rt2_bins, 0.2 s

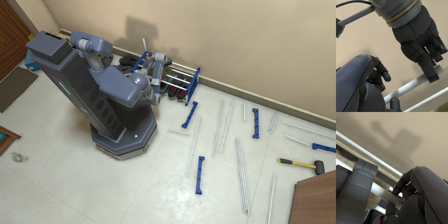R 537 -107 334, -8 7 -99, 100 1 -8, 2, tips 18 34 106, 18 58 108, 6 45 63, -10 43 56, -22 42 51. L 504 -34 370, 75 2 -66, -66 -1 -75, 18, tips 17 -23 107, 17 -70 108, 6 -44 75, -10 -40 66, -22 -39 59. Base. Camera -406 -697 1586, 40 26 -88, 46 -89 -5

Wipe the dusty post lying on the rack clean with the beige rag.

0 125 134 129 125 129 127 255 128 128 128 128 128 128 128 128 128 128 128 128 128 128 128 128 128 128 128 128 128 205 128 128 128 128 128 128 128 128 128 128 128 128 128 128 128 128 128 128
